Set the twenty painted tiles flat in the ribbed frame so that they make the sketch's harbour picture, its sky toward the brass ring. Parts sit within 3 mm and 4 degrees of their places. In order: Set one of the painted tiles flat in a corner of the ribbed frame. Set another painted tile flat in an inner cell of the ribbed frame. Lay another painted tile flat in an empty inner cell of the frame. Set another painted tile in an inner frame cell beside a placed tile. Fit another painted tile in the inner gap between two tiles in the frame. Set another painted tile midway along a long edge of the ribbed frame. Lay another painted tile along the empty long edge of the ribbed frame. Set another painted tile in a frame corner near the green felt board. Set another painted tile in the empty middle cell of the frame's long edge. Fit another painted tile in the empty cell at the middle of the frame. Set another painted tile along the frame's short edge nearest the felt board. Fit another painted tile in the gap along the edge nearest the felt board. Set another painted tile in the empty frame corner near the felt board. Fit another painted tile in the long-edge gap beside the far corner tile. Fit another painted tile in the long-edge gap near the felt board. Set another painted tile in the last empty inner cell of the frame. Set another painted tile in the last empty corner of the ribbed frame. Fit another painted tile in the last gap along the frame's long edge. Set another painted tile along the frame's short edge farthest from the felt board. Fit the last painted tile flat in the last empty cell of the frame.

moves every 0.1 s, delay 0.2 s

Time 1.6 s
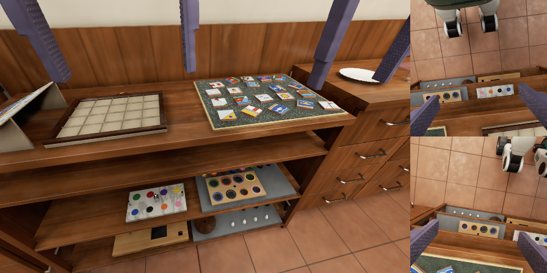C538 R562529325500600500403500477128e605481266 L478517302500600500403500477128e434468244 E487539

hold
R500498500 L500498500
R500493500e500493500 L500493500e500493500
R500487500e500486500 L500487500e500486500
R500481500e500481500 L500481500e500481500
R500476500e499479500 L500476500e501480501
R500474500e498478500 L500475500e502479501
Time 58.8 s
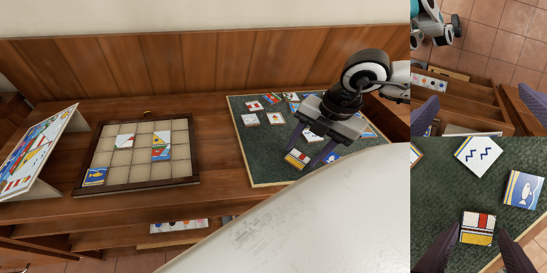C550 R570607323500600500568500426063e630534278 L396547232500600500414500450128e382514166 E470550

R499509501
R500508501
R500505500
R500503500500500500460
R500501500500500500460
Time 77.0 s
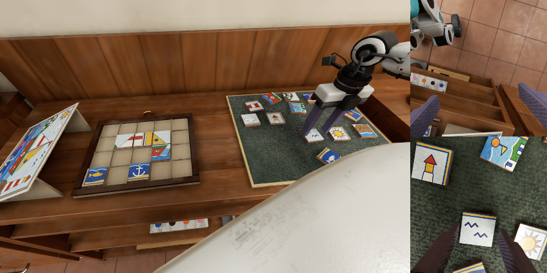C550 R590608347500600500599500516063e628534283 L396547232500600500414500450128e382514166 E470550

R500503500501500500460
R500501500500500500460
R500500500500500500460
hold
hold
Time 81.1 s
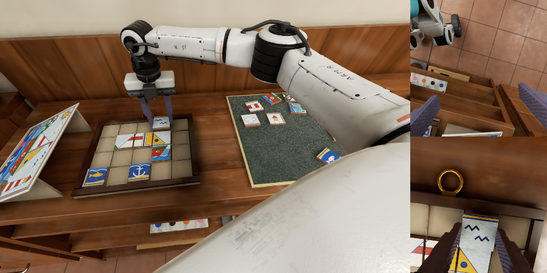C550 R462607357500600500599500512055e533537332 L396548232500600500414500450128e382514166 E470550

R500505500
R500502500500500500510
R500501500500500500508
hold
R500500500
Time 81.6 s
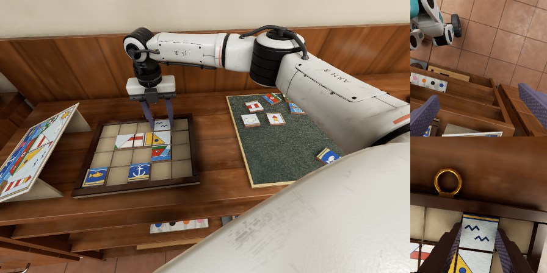C550 R462610358500600500599500513055e533538332 L396548232500600500414500450128e382514166 E470550

hold
hold
R500499500
R500496500
R502493500
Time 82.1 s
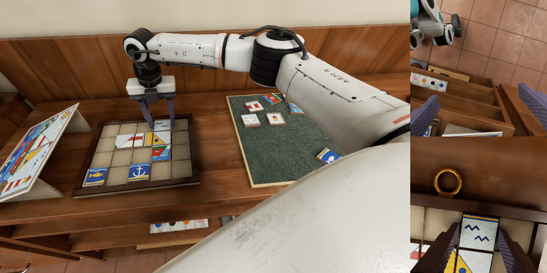C550 R462611358500600500599500512063e533539332 L396548232500600500414500450128e382514166 E470550

R511488501500499500500
R522484502500498500500
R538484503500497500500
R553488504499495500500
R562494505499495500500
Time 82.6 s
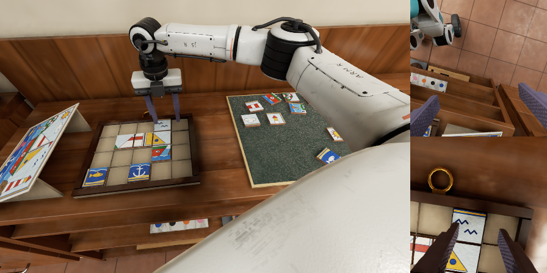C550 R469605358500600501599500515063e538536333 L396548232500600500414500450128e382514166 E470550

R566498505499495499500
R567499505500494499500e560497493
R566500505500494500500e558497489
R566500505499495500500e555499483
R567501505499495499500e551501480
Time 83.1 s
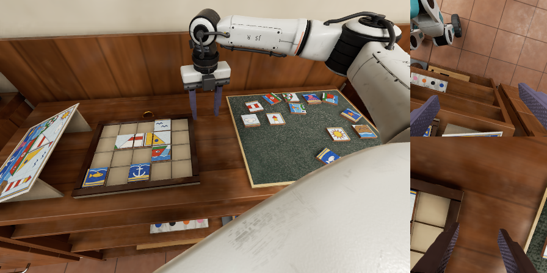C550 R503602361500600501597500525063e570534333 L396548232500600500414500450128e382514166 E470550

R567501506499495499500e548501476
R566500505499495499500e544500474
R566500505500494499500e540500472
R566500505500494499500e537500470
R567500506500495499500
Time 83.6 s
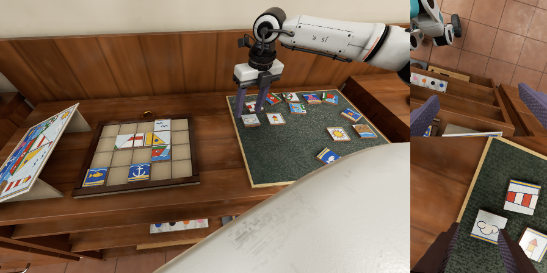C550 R540602364500600500594500534063e599534321 L396548232500600500414500450128e382514166 E470550

R567500506500495500500
R566500505499494500500
R566500505500494499500
R566500506500495499500
R567500506500495499500
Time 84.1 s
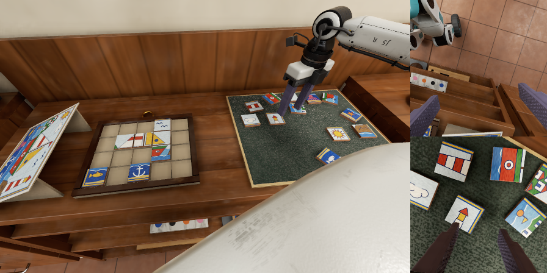C550 R576602367499600500590501544063e616534305 L396548232500600500414500450128e382514166 E470550

R566501505500494499500
R566502505500494499500
R566505506500494499500
R564508506501495499500
R556510505501495499500
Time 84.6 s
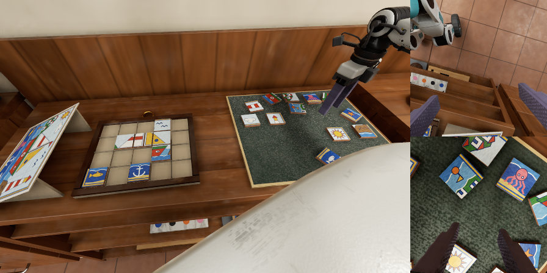C550 R613603370500600499585501553063e622534296 L396548232500600500414500450128e382514166 E470550

R544509504500496499500
R527507503500497499500
R514504502
hold
hold
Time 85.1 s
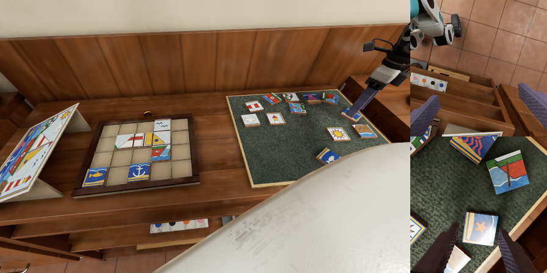C550 R637607372500600499581501559063e620534299 L396548232500600500414500450128e382514166 E470550

hold
hold
R499504500
R498509500
R499511500
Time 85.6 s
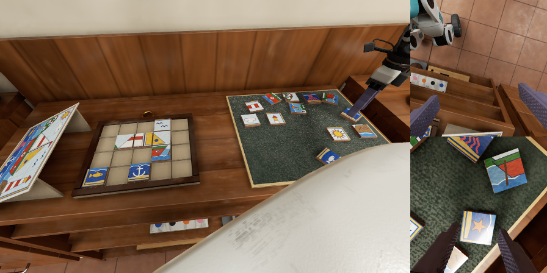C550 R637607372500600500581500559063e620534299 L396548232500600500414500450128e382514166 E470550

R500509500
R500506500
R499503500500500500460
R500501500500500500460
R500500500500500500460
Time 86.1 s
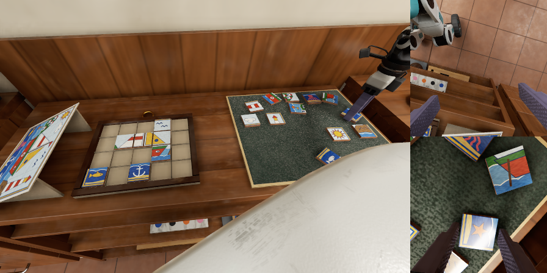C550 R637612372500600500581500559063e620535299 L396548232500600500414500450128e382514166 E470550

R500500500500500500460
R500499500500500500490
R500496500500500501490
R499493499500500501490
R496488498500499501500
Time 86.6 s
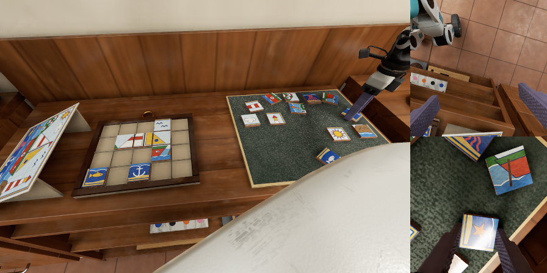C550 R637612372500600500581500559055e620535299 L396548232500600500414500450128e382514166 E470550

R491484497499498502500
R478484492498496503500
R465488487498493504500
R452493482499491504500
R442497478499489505500
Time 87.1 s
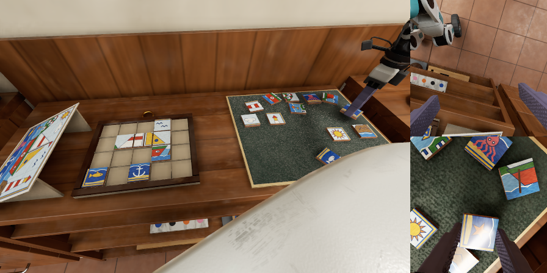C550 R630605369497600498578504563055e621534297 L396548232500600500414500450128e382514166 E470550

R438499477499488505500
R437500477498488506500
R437500477498488505500e503502496
R437500477499488505500e500503500
R437500477500488504500e498502504
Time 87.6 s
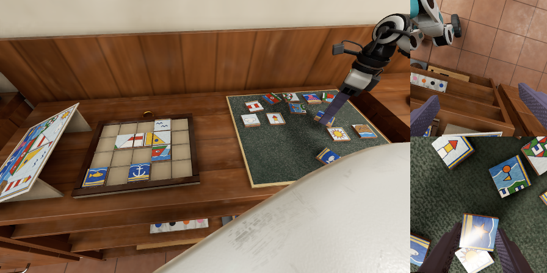C550 R602603359491599496564509576055e626532289 L396548232500600500414500450128e382514166 E470550

R437501477500488504500e496501509
R437500477501488503500e493502514
R438500478501488502500
R439500478501488501500
R439500478502488500500
